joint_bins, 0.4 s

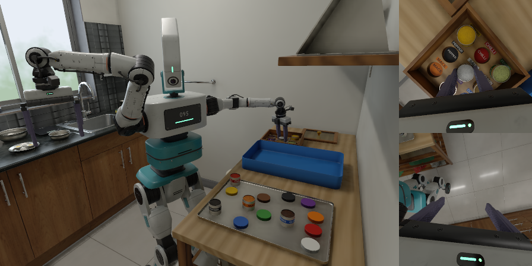R joints 136 -4 65 106 38 97 63, 138 -507 359, 0 0 -100, 0 -100 0, 128. L joints 107 116 -103 78 -104 83 -139, 178 770 44, 4 18 -98, 98 -22 0, 49. Torso joints 331. Base. Camera 1034 -586 614, -76 57 -32, 61 79 -3

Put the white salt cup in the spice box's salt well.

128 128 128 128 128 128 128 255 128 128 128 128 128 128 128 127 128 128 128 128
